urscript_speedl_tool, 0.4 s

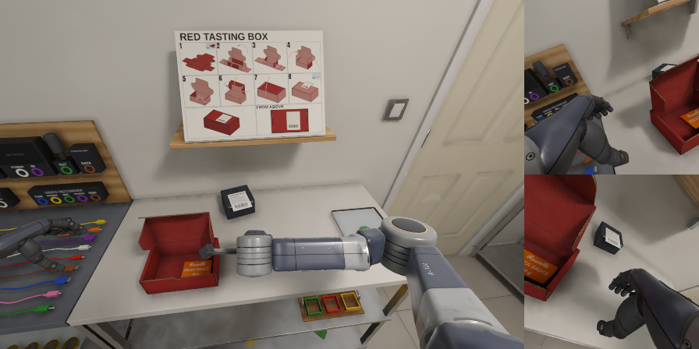R -28 552 348, 0 100 2, 2 -2 100, 61, tips 15 9 124, 21 84 125, 4 85 125, -12 86 122, -27 87 110. L -484 460 320, 34 92 21, 5 20 -98, 80, tips 15 0 125, 21 -94 125, 4 -94 125, -13 -94 122, -27 -94 107. Base. Head -7 36. Camera 1476, 0 58 81, 100 0 0

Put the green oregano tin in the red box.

speedl(in_tool([-0.232, 0.097, 0.015, -0.01, 0.00, 0.27]), a=5) # right
rq_move(92) # right
set_thumb([0.000, 0.000, 0.000]) # right
set_index([0.000, 0.000, 0.000]) # right
set_middle([0.000, 0.000, 0.000]) # right
set_ring([0.000, 0.000, 0.000]) # right
set_little([0.000, 0.000, 0.000]) # right
speedl(in_tool([0.000, 0.000, 0.000, 0.00, 0.00, 0.00]), a=5) # left
rq_move(44) # left
set_thumb([0.000, 0.000, 0.000]) # left
set_index([0.000, 0.000, 0.000]) # left
set_middle([0.000, 0.000, 0.000]) # left
set_ring([0.000, 0.000, 0.000]) # left
set_little([0.000, 0.000, 0.000]) # left
set_base([0.000, 0.000, 0.000])
set_head([0.00, 0.00])
